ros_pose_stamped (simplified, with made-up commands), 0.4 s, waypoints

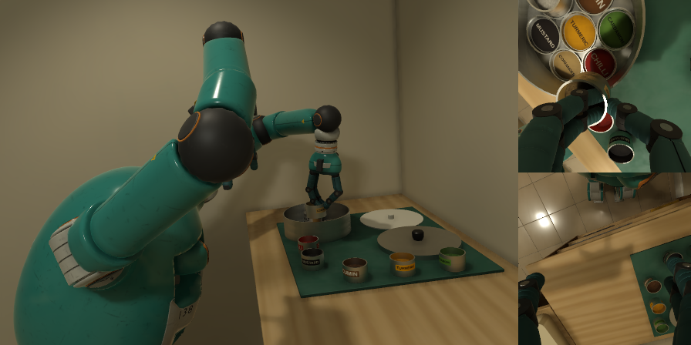R 299 -54 312, 0 0 -100, 0 100 0, 126, tips 0 -75 146, 12 74 147, -12 74 147. L 413 336 125, -12 4 -99, 94 -33 -13, 0, tips 0 9 145, 12 -7 146, -12 -7 146. Base. Camera 531 -819 476, -24 95 -21, 97 22 -10
right_pose: {position: {x: 0.2994, y: -0.0542, z: 0.3117}, orientation: {x: 0.000, y: -1.000, z: 0.000, w: 0.000}}
right_gripper: {position: 0.1261}
right_thumb: {thumb_x: 0.0000, thumb_y: -0.0749, thumb_z: 0.1456}
right_index: {index_x: 0.0115, index_y: 0.0736, index_z: 0.1467}
right_middle: {middle_x: -0.0115, middle_y: 0.0736, middle_z: 0.1467}
left_pose: {position: {x: 0.4128, y: 0.3357, z: 0.1247}, orientation: {x: -0.815, y: -0.576, z: 0.036, w: 0.051}}
left_gripper: {position: 0.0000}
left_thumb: {thumb_x: 0.0000, thumb_y: 0.0088, thumb_z: 0.1445}
left_index: {index_x: 0.0115, index_y: -0.0066, index_z: 0.1460}
left_middle: {middle_x: -0.0115, middle_y: -0.0069, middle_z: 0.1461}
base: {forward: 0.0000, left: 0.0000, turn_left: 0.000}

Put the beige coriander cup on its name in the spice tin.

right_pose: {position: {x: 0.2991, y: -0.0542, z: 0.3118}, orientation: {x: 0.000, y: -1.000, z: 0.000, w: 0.000}}
left_pose: {position: {x: 0.3611, y: 0.3731, z: 0.1247}, orientation: {x: -0.789, y: -0.611, z: 0.042, w: 0.050}}
left_thumb: {thumb_x: 0.0000, thumb_y: -0.0164, thumb_z: 0.1299}
left_index: {index_x: 0.0115, index_y: 0.0120, index_z: 0.1356}
left_middle: {middle_x: -0.0115, middle_y: 0.0115, middle_z: 0.1358}
base: {forward: 0.0000, left: -0.0001, turn_left: 0.000}
